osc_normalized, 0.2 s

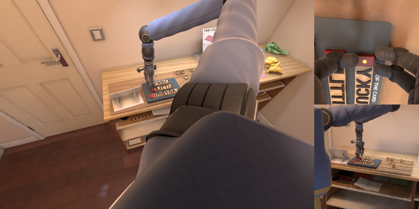R 521 -673 50, 1 -1 -100, 75 -66 1, 24, tips 0 -24 159, 15 23 160, -15 23 160. Base. Head -59 51. Camera 94 -75 708, 32 -53 -78, -86 -52 0

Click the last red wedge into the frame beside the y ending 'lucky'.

[-0.003, -0.001, 0.001, 0.000, 0.000, 0.000, 0.77, 0.000, 0.007, 0.000, 0.000, -0.020, 0.000, 0.000, -0.020, 0.000, 0.000, 0.000, 0.000, 0.000, 0.000]
